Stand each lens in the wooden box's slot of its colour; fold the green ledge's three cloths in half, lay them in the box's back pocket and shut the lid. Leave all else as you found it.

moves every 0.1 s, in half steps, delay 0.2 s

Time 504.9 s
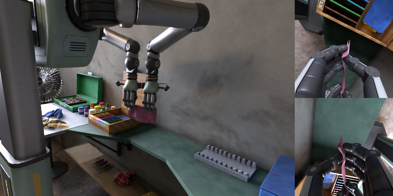C514 R511573490499600497460497408000t500491642i523507645m500508646r477505645e548468439 L484573502499600498540502592000t500507644i523498645m500490648r477497645e431472545

hold
hold
hold
R492498500500502500500 L494498501500502500500
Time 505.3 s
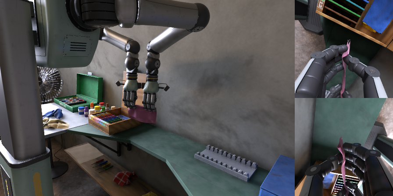C514 R510573490499600497460497408000t500491642i523507645m500508646r477505645e548468439 L483573503499600498540502592000t500507644i523499645m500490648r477497645e431472545

R485498505500504500500 L485498507500504500500
R473496510502506500500 L477498515502506500500
R466496513502508500500 L470496521502508500500r500502500
R458496515502510500500 L464496524502510500500
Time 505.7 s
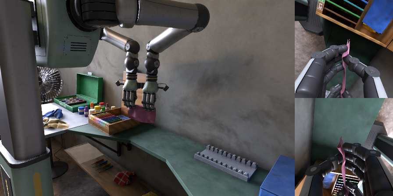C514 R509573490499600497459497409000t500492642i523507645m500508646r477505645e547468440 L482573503499600498541502591000t500507644i523499645m500490648r477497645e430472546

R454496516502512498500 L461496527502512498500
R454496516503514497500 L461496527500512498500
R455494518504512499500 L461498527500512500500
R455496518502510500500 L461498527502512500500
